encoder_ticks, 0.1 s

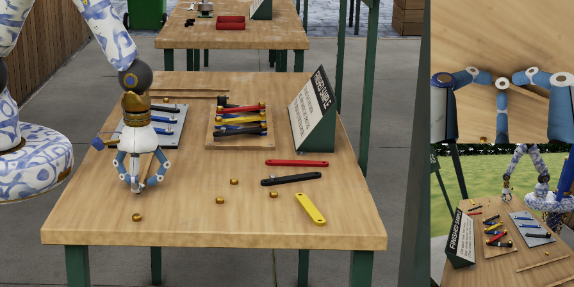R joints 3 26 6 125 -5 29 -96, 429 13 867, 0 0 -100, -22 98 0, 34, tips 0 -25 132, 22 12 132, -21 12 132. Torso joints 537. Base. Camera 1043 -1329 1491, -29 90 -34, 95 31 0
2083,2345,2114,3471,1988,2377,956,34,0,-25,132,22,12,132,-21,12,132,537,0,0,2048

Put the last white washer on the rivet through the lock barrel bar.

2083,2345,2114,3471,1989,2377,956,24,0,-19,132,18,10,132,-17,10,132,537,0,0,2048
